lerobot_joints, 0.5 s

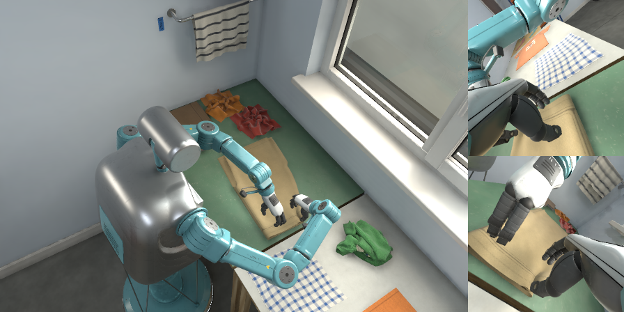R joints 55 46 -33 82 95 -82 -61, 535 -267 861, 2 10 -99, 18 98 10, 50, tips 15 14 124, 21 79 125, 4 79 125. L joints 87 -13 -87 72 73 -57 5, 422 -225 868, -1 5 -100, -17 99 5, 50, tips 15 -14 124, 21 -79 125, 4 -80 125. Torso joints 236. Base. Camera -190 -717 2218, 40 48 -78, 80 -60 3
{"right_j1.pos": 55.3, "right_j2.pos": 46.4, "right_j3.pos": -33.3, "right_j4.pos": 82.5, "right_j5.pos": 94.8, "right_j6.pos": -82.5, "right_j7.pos": -60.6, "right_grip.pos": 52, "right_thumb_x.pos": 15.4, "right_thumb_y.pos": 14.4, "right_thumb_z.pos": 124.3, "right_index_x.pos": 21.2, "right_index_y.pos": 78.9, "right_index_z.pos": 125.4, "right_middle_x.pos": 3.8, "right_middle_y.pos": 79.3, "right_middle_z.pos": 125.0, "left_j1.pos": 87.4, "left_j2.pos": -12.8, "left_j3.pos": -87.3, "left_j4.pos": 72.4, "left_j5.pos": 73.2, "left_j6.pos": -57.2, "left_j7.pos": 5.0, "left_grip.pos": 52, "left_thumb_x.pos": 15.1, "left_thumb_y.pos": -14.4, "left_thumb_z.pos": 124.0, "left_index_x.pos": 20.9, "left_index_y.pos": -79.1, "left_index_z.pos": 125.3, "left_middle_x.pos": 4.2, "left_middle_y.pos": -79.5, "left_middle_z.pos": 125.2, "t1.pos": 236.5, "forward.pos": 0.0, "left.pos": 0.0, "turn_left.pos": 0.0}

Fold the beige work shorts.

{"right_j1.pos": 52.6, "right_j2.pos": 45.3, "right_j3.pos": -33.8, "right_j4.pos": 80.6, "right_j5.pos": 93.9, "right_j6.pos": -80.5, "right_j7.pos": -64.3, "right_grip.pos": 52, "right_thumb_x.pos": 15.5, "right_thumb_y.pos": 14.0, "right_thumb_z.pos": 124.3, "right_index_x.pos": 21.2, "right_index_y.pos": 79.1, "right_index_z.pos": 125.4, "right_middle_x.pos": 3.8, "right_middle_y.pos": 79.2, "right_middle_z.pos": 125.0, "left_j1.pos": 83.0, "left_j2.pos": -17.9, "left_j3.pos": -89.7, "left_j4.pos": 65.0, "left_j5.pos": 72.0, "left_j6.pos": -54.2, "left_j7.pos": 0.4, "left_grip.pos": 52, "left_thumb_x.pos": 15.3, "left_thumb_y.pos": -14.0, "left_thumb_z.pos": 124.1, "left_index_x.pos": 20.9, "left_index_y.pos": -79.4, "left_index_z.pos": 125.3, "left_middle_x.pos": 4.2, "left_middle_y.pos": -79.4, "left_middle_z.pos": 125.2, "t1.pos": 236.5, "forward.pos": 0.0, "left.pos": 0.2, "turn_left.pos": 0.0}
